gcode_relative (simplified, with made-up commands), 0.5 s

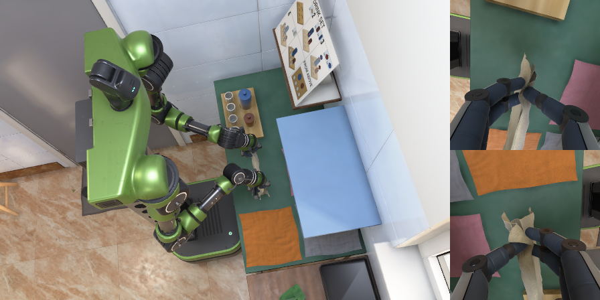R 372 -91 150, 9 -1 -100, -99 9 -9, 0, tips 0 -5 141, 12 8 145, -12 7 145. L 371 88 149, 8 1 -100, 99 10 9, 0, tips 0 6 141, 12 -8 145, -12 -9 145. Base. Camera 350 -612 1825, -6 40 -91, 98 -16 -13

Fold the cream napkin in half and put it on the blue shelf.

G4 P0
